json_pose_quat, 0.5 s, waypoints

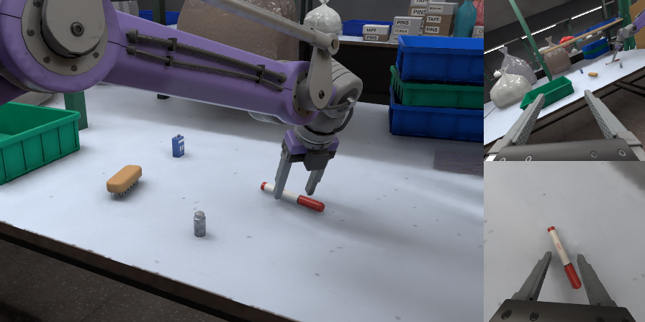R 382 -826 25, 45 -1 -89, -2 -100 0, 52. L 395 24 218, 56 -83 -9, -81 -51 -29, 80. Camera -337 -491 389, 89 -29 -36, -31 -95 1
{"right": {"position": [0.382, -0.826, 0.025], "rotation": [0.001, 0.973, -0.008, 0.230], "gripper": 0.052}, "left": {"position": [0.395, 0.024, 0.218], "rotation": [0.227, 0.594, -0.437, 0.635], "gripper": 0.080}}

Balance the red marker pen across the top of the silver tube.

{"right": {"position": [0.382, -0.827, 0.018], "rotation": [0.001, 0.973, -0.004, 0.230], "gripper": 0.013}}
